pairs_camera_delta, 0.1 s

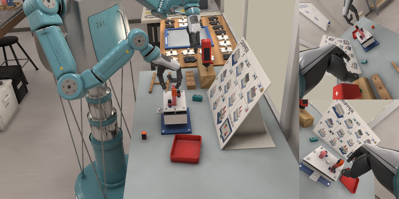R 78 -51 1255, 7 86 51, 100 -4 -8, 18, tips 15 24 125, 15 70 125, 7 43 74. L 196 -232 1499, 9 86 51, -14 -50 86, 37, tips 15 -11 124, 15 -82 126, 6 -44 75. Base. Camera 1599, -9 -86 -51

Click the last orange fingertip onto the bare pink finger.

R: position x=-29 y=+35 z=-7 rotation rx=+0.0 ry=-0.2 rz=+0.0 grip=+1 thumb thumb_x=+0 thumb_y=+0 thumb_z=+0 index index_x=+0 index_y=+0 index_z=+0 middle middle_x=+0 middle_y=+0 middle_z=-1 | L: position x=+0 y=+0 z=+0 grip=+1 thumb thumb_x=+0 thumb_y=+0 thumb_z=+0 index index_x=+0 index_y=+0 index_z=+0 middle middle_x=+0 middle_y=+0 middle_z=+0 | base forward=+0 left=+0 turn_left=+0.0
